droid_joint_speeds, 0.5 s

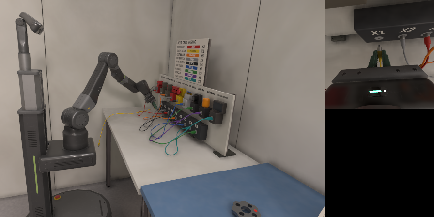R joints -34 44 75 -32 36 57, 687 274 899, 56 -1 -83, -1 -100 0, 12. Torso joints 346. Base. Camera 71 -1287 1328, 39 89 -25, 92 -38 7

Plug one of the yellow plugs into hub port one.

[0.00, 0.00, 0.01, 0.00, 0.00, 0.00, 1.00, 0.000, 0.000, 0.000, 0.000]
